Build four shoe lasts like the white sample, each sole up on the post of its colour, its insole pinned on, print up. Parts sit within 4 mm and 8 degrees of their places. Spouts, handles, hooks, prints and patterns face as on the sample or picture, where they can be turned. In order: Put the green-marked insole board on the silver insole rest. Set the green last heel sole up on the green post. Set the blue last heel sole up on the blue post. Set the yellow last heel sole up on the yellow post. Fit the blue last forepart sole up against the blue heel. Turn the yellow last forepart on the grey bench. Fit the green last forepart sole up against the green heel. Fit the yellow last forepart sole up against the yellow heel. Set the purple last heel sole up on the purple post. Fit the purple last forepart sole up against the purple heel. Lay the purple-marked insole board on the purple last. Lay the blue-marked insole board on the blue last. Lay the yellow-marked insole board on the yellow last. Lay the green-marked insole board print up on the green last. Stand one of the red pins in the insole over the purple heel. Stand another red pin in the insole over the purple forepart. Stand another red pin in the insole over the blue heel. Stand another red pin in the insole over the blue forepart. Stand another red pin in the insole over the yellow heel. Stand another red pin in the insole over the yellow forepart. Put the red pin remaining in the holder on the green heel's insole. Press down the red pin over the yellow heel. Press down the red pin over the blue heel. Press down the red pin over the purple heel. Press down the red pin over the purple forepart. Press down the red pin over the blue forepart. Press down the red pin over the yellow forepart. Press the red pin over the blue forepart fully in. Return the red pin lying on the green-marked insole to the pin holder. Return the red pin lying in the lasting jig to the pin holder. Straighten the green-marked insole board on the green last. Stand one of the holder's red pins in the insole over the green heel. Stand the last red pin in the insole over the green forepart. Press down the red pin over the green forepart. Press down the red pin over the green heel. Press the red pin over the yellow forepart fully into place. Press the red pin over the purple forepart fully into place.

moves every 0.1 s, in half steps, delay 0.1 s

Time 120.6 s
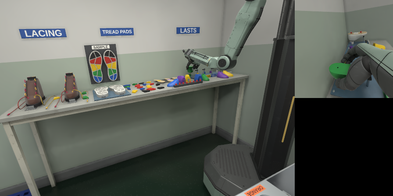C518 R610551629483572567595494531058t519517648i530594650m509594650r487549579e636530506

R499456479500498500500
R500454475502492496500t500497500i500503500m499503500
R501466476503482486500
R502484474505472478500
R501496467506462471500m500501500
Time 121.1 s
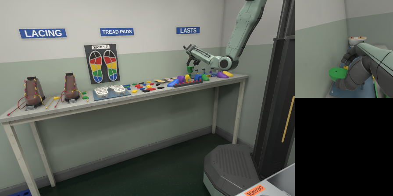C518 R610541623482572567592489537061t519516648i530596650m508597650r487548579e638532502

R503502461506456467500
R502506458507454465500
R501508460507452465500
R503508461506452467500
R503508461508454468500
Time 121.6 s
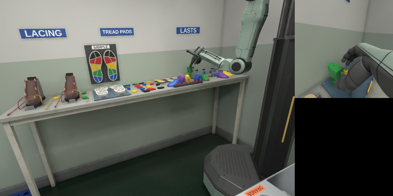C518 R610541613478576562562462569063t519515648i530597650m508597650r487548579e650536484

R502508462507458470500
R502508465506460471500
R501506469505462473500
R500506473504466475500
R501506476505468478500
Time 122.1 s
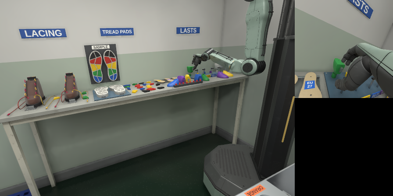C518 R610543603477579557521447582063t519515648i530597650m508597650r487548579e658535469

R501506476504470479500
R501506476504472479500
R500506475504472479500
R500504475504470479500
R500506475503470477500
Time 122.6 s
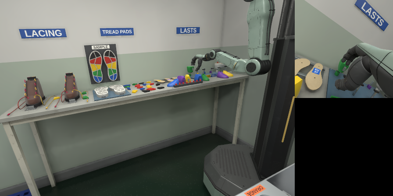C518 R610545596478581554482443580063t519515648i530597650m508597650r487548579e659535462

R500506475503470477500
R500504473503468477500
R500506470505464473500
R499508468506460471500
R501508464505458469500
